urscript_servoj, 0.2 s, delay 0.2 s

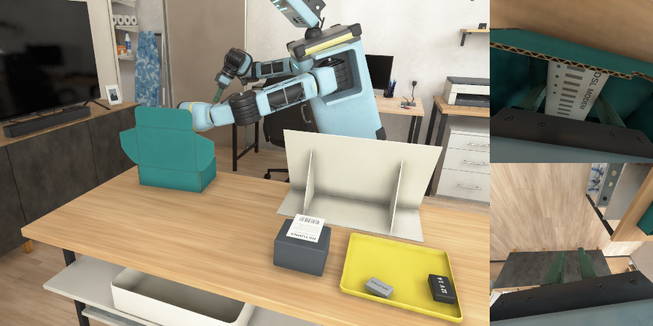R joints 95 29 -67 117 56 -106 79, 495 -109 1032, 45 -3 -89, 6 100 0, 26. L joints 93 25 -87 53 68 -80 107, 634 289 820, 5 19 -98, -97 24 0, 85. Torso joints 454. Base. Camera 318 1481 1350, 2 -93 -37, -100 -3 1
servoj([1.6610, 0.5085, -1.1761, 2.0441, 0.9847, -1.8547, 1.3770]) # right
rq_move(196) # right
servoj([1.6261, 0.4359, -1.5112, 0.9226, 1.1929, -1.4016, 1.8618]) # left
rq_move(59) # left
set_torso([0.454])
set_base([0.000, 0.000, 0.0000])

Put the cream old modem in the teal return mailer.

servoj([1.6325, 0.4406, -1.5076, 0.9316, 1.1942, -1.4120, 1.8629]) # left
rq_move(24) # left
